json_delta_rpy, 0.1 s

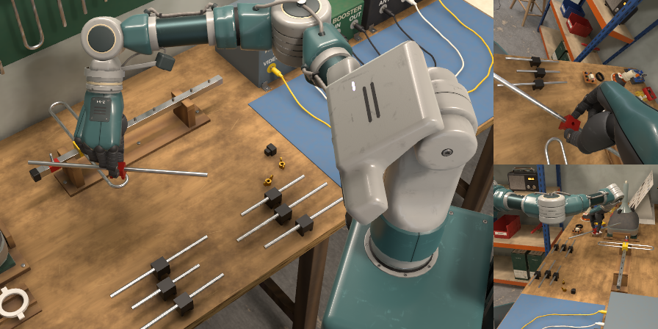R 548 -222 156, 0 0 -100, -23 97 0, 8, tips 15 31 124, 15 63 125, 6 45 62, -10 43 56, -22 42 51. Base. Camera 71 468 1086, 21 -62 -76, -95 -32 0

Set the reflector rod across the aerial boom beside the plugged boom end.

{"arm": {"position": {"x": 14.0, "y": -2.2, "z": 0.1}, "rotation": {"roll": 0.2, "pitch": 0.0, "yaw": -4.1}, "grip": 0.00}}
